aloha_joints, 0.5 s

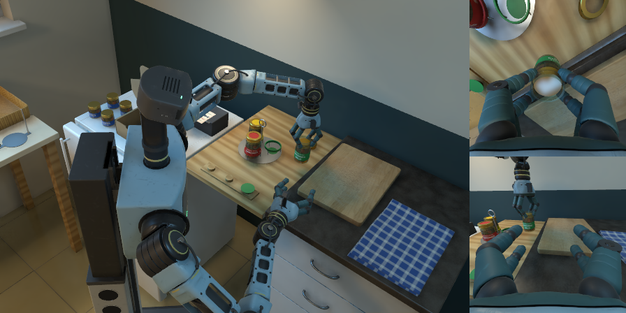R joints 44 30 -75 112 -29 -22 168, 482 121 163, 59 81 0, 81 -59 0, 75, tips 19 -45 131, 19 46 131, -19 46 131, -19 -46 131. L joints 107 50 -114 63 -76 85 20, 569 408 138, 1 0 -100, 98 18 1, 28, tips 19 22 130, 19 -22 130, -19 -23 130, -19 22 130. Torso joints 705. Base. Camera 136 -880 1158, 10 76 -64, 99 -9 5
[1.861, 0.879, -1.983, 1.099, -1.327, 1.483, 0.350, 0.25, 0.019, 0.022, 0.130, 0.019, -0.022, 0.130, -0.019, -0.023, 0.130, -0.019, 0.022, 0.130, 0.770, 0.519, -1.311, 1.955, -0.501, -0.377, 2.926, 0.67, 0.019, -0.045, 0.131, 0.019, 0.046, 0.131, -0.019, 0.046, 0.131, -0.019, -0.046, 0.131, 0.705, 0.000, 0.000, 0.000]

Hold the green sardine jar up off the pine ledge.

[1.993, 0.793, -1.903, 1.402, -1.278, 1.596, 0.358, 0.12, 0.018, -0.001, 0.119, 0.020, 0.015, 0.110, -0.018, 0.014, 0.110, -0.018, -0.014, 0.111, 0.770, 0.519, -1.311, 1.955, -0.500, -0.378, 2.926, 0.67, 0.019, -0.045, 0.131, 0.019, 0.046, 0.131, -0.019, 0.046, 0.131, -0.019, -0.045, 0.131, 0.705, 0.000, 0.000, 0.000]
